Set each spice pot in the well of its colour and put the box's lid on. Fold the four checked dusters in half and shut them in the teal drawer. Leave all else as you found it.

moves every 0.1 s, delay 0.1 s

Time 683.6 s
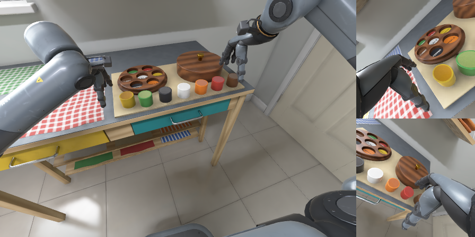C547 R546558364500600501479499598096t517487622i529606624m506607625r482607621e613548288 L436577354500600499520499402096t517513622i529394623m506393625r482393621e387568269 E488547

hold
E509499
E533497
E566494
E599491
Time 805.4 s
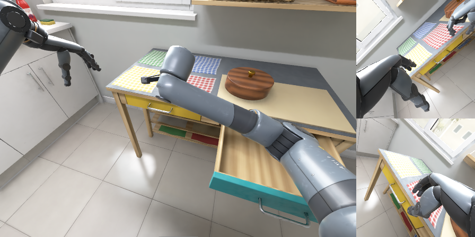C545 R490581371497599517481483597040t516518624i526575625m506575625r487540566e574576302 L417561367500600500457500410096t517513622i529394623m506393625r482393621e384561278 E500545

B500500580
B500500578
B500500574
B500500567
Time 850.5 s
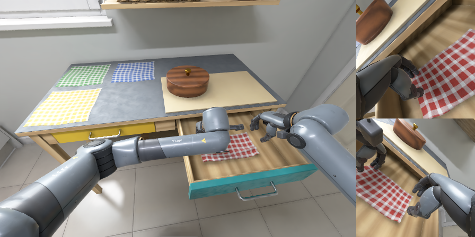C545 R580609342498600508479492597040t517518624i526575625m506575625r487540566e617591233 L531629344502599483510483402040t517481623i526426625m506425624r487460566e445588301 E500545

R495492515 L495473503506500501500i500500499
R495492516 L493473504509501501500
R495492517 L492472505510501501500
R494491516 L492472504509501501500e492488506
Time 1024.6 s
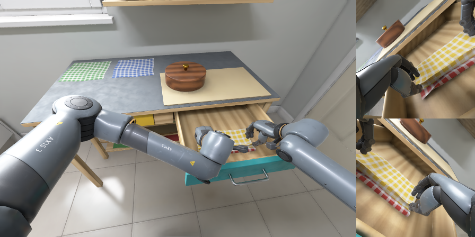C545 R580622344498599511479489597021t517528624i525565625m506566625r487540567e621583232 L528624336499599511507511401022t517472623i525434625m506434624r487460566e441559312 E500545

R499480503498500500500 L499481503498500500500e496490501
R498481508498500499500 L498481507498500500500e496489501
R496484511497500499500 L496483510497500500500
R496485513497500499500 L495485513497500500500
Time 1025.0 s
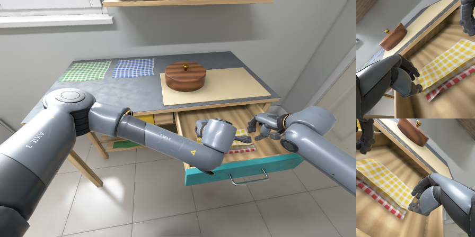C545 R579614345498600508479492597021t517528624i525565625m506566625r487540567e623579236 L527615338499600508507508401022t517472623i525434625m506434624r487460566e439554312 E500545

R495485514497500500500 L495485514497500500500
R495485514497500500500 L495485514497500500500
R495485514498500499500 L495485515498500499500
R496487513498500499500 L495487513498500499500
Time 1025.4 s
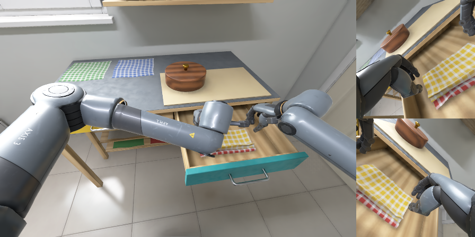C545 R577607351499600503479497598021t517528624i525565625m506566625r487540567e623576246 L525609344499600504507504400022t517472623i525434625m506434624r487460566e436551312 E500545

R496488512 L496488511498500500500
R497490510499500500500 L497491509498500500500
R498494506 L498494506
R499497503 L499497503
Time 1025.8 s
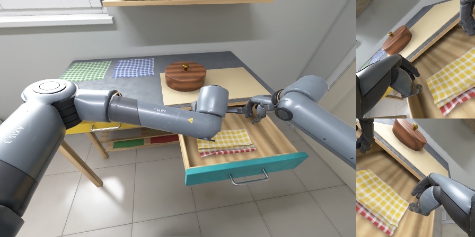C545 R576602356500600500479500598021t517528624i525565625m506566625r487540567e622575254 L524604349500600500507500400022t517472623i525434625m506434624r487460566e434549312 E500545

hold
L500499500
hold
R499498500t500498500i500502500m500502500 L499499500t500503500i500497499m500497500
R497493501t500493500i501507500m500507500 L497493501t500508500i501492499m500491500
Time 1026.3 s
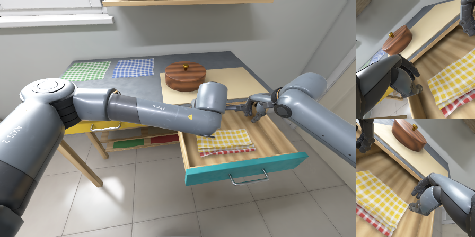C545 R576601357500600500479500598021t517528624i525565625m506566625r487540567e622574254 L523603349500600500507500400022t517472623i525434625m506434624r487460566e434549312 E500545

R495486501501501500500t500489500i501511500m500511500 L495486503502501500500t500511500i501489500m500489500
R492477502503502500500 L492477506503502500500e491486498
R489471503504503501500 L489472508504503501500e487482497
R485472505504504501500 L484472510504504501500i500499500
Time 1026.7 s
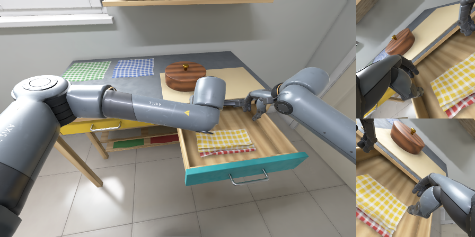C545 R573596357500600503480497598040t517519624i526575625m506576625r487540567e621573256 L521597351500600503506503400041t517482623i526424625m506424625r487460566e431546311 E500545

R481476507504504501500 L481476513504504500500
R476481510504504500500 L476481517504503500500
R474487511504504500500 L474487518503504500500
R473491512504503501500 L472491519503504500500
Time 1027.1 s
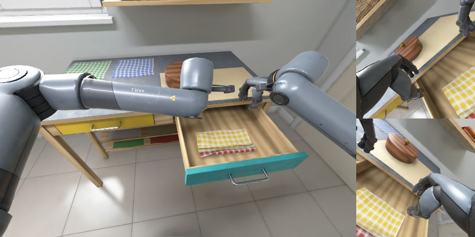C545 R566585361499600509486491599043t517517624i526577625m506577625r487540567e619572264 L513586357500600509500509400044t517484623i526423625m506423625r487460566e423541309 E500545

R472493513504503501500 L471493519504504500500
R472494513503504500500 L471494520504504500500e475498488
R472494512503504500500 L472495519503503500500e478495488
R477495510503503500500 L477496516503503500500
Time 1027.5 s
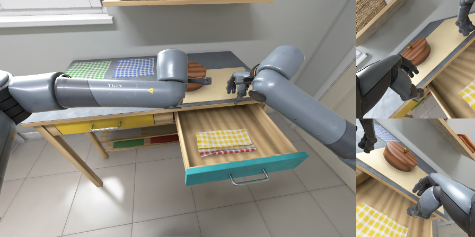C545 R554581366499599514492486599043t517517624i526577625m506577625r487540567e613574274 L501583366501599514494514401044t517484623i526423625m506423625r487460566e412540304 E500545

R484497507503502500500 L485496511
R492499503 L492497506501501500500
hold
hold
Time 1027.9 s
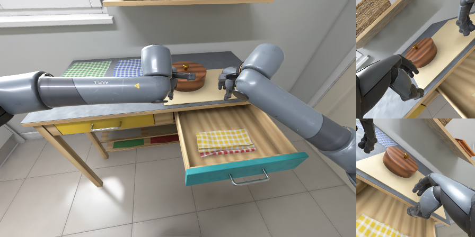C545 R546580370500599517495483598043t517517624i526577625m506577625r487540567e609575281 L494582371501599517491517402044t517484623i526423625m506423625r487460566e407539301 E500545

hold
hold
B500500506
B500500517
B500500531
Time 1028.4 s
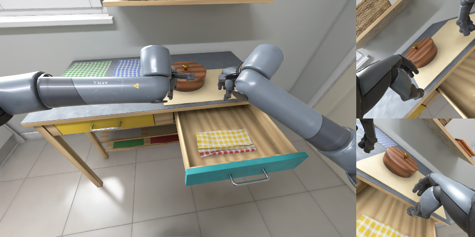C545 R546580370499598517495483598043t517517624i526577625m506577625r487540567e609575280 L494582371501599517491517402044t517484623i526423625m506423625r487460566e407539301 E500545

R498499500 L498500500 B500500543
B500500553
R498500500 L498500499 B500500561
B500500568
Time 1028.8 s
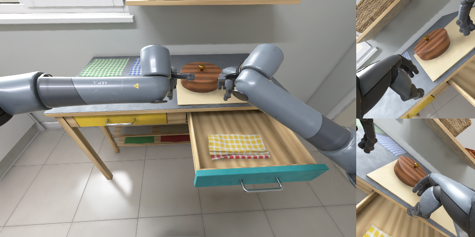C545 R546580370499598517495483598043t517517624i526577625m506577625r487540567e609575281 L494582371501599517491517402044t517484623i526423625m506423625r487460566e407539301 E500545

B500500573
R499499500 B500500577
B500500577
B500500577
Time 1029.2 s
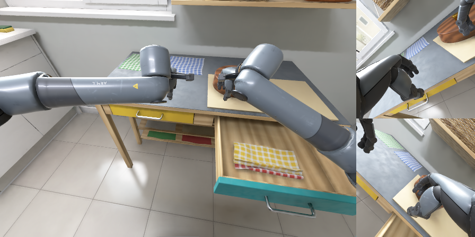C545 R546580370499598517495483598043t517517624i526577625m506577625r487540567e608575281 L493582371501599517491517402044t517484623i526423625m506423625r487460566e406539301 E500545

B500500574
B500500570
B500500563
B500500554
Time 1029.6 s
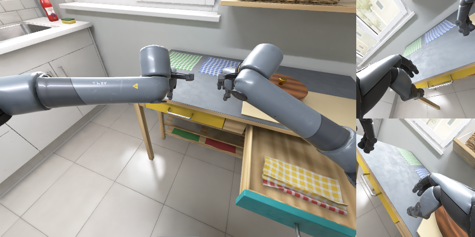C545 R546580370499599517495483598043t517517624i526577625m506577625r487540567e608575281 L493582371501599517491517402044t517484623i526423625m506423625r487460566e406539301 E500545

R501500500 B500500543
R502500500 B500500532
R502500499 L502500500 B500500521
hold
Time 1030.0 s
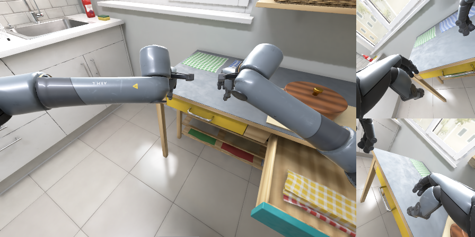C545 R546580370500599517495483598043t517517624i526577625m506577625r487540567e609575281 L493582371501599517491517402044t517484623i526423625m506423625r487460566e406539301 E500545

R502500499 L502499500 B505500501
R502500500 B513500499
B524500499
B534500499
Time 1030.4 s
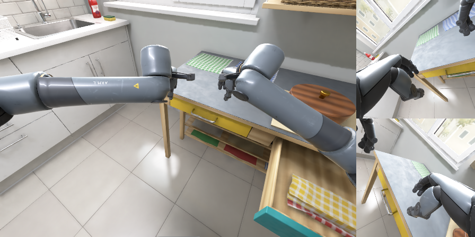C545 R546579370499598518495482598043t517517624i526577625m506577625r487540567e609575281 L494581371501598517491518402044t517484623i526423625m506423625r487460566e407539302 E500545

B543500500
B551500500
L500501501 B557500500
B561500500
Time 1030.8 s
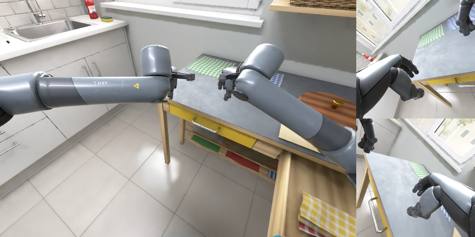C545 R546580370499598518495482598043t517517624i526577625m506577625r487540567e609575281 L494581371501598517491517402044t517484623i526423625m506423625r487460566e407539302 E500545

B566500500
B568500500
B568500500
B565500499
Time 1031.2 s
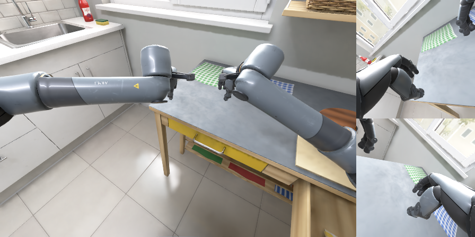C545 R546580370499598517495483598043t517517624i526577625m506577625r487540567e609575281 L494582371501599517491517402044t517484623i526423625m506423625r487460566e407539301 E500545

B562500499
B557500500
B551500500
B544500500
